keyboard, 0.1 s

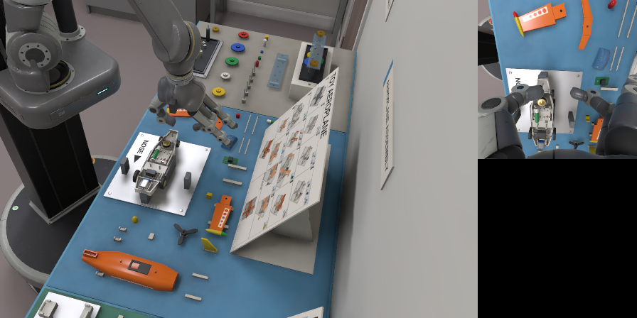R -87 800 820, 3 99 11, 97 0 -24, 46, tips 0 -36 158, 30 123 158, 0 33 160, -30 124 157. Base. Camera 887, 5 75 66, 100 -7 0

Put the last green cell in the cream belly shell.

> d17 f1 w23 k2 j1 x1
